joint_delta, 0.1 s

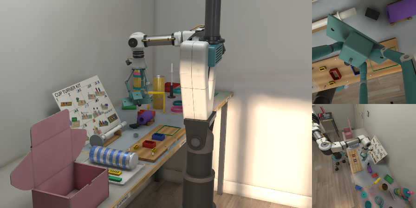R joints 67 80 -73 88 88 -88 151, 461 -627 208, -6 2 -100, -80 -60 4, 41, tips 0 -51 200, 14 7 199, -14 7 199. Torso joints 480. Base. Camera -334 1516 869, 30 -91 -30, -95 -32 0

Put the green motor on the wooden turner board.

R483523492643452503416485t500520498i493487495m507486495 B500500500
